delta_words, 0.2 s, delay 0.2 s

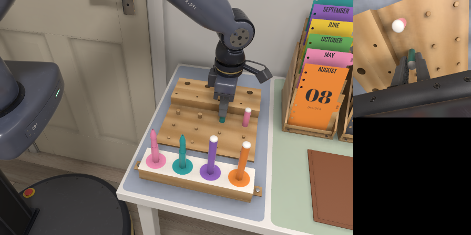R 116 494 555, 0 100 0, -26 0 -96, 15. Base. Camera 537, -1 69 73, 100 2 0

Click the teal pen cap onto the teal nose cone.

R up 13 tipaway 0 close 15 B500500500
